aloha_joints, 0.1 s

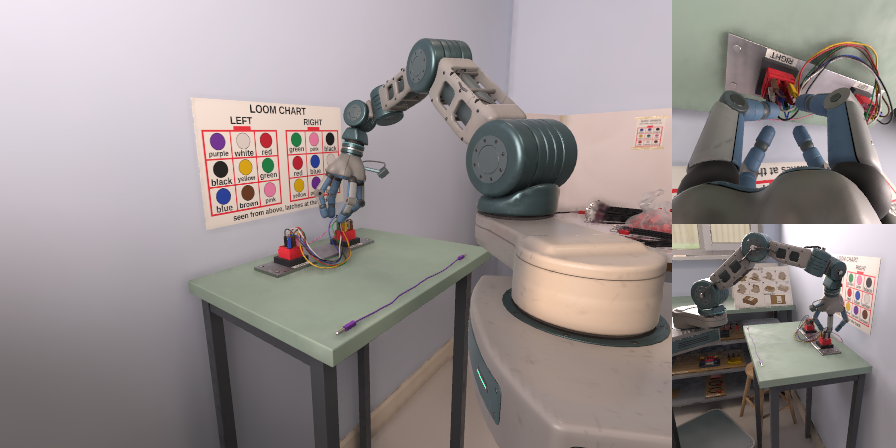R joints 78 -21 43 70 -39 62 -57, 450 -486 938, 25 16 -96, 78 55 29, 34, tips 0 -21 153, 34 0 158, 0 32 157, -32 0 157. Torso joints 578. Base. Camera 239 434 1120, 22 -95 -22, -98 -22 -4
[1.362, -0.362, 0.753, 1.213, -0.681, 1.084, -0.992, 0.21, 0.000, -0.021, 0.153, 0.034, 0.000, 0.158, 0.000, 0.032, 0.157, -0.032, 0.000, 0.157, 0.578, 0.000, 0.000, 0.000]

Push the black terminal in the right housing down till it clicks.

[1.350, -0.339, 0.800, 1.189, -0.701, 1.073, -0.990, 0.37, 0.000, -0.048, 0.163, 0.029, 0.000, 0.157, 0.000, 0.032, 0.157, -0.032, 0.000, 0.157, 0.577, 0.000, 0.000, 0.000]
